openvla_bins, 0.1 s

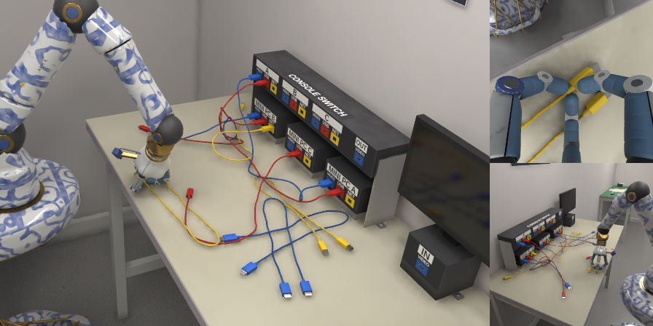R -269 49 1576, -36 50 79, 45 -65 61, 13, tips 0 -13 132, 14 9 132, -12 7 132. Base. Camera 909, 7 -84 -53

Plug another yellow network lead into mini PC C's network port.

128 128 128 128 128 128 9 128 129 128 128 128 128 129 127 128 128 128 128
